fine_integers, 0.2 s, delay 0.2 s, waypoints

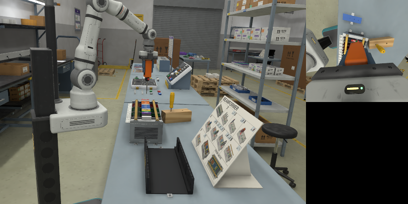R 483 68 326, 0 1 -100, 99 -14 0, 42. Base. Camera -250 -1379 549, 46 85 -26, 88 -46 5
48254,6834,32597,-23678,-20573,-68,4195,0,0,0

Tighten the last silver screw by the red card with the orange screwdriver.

52329,4699,31197,-23627,-20715,-83,3198,54,-1,1
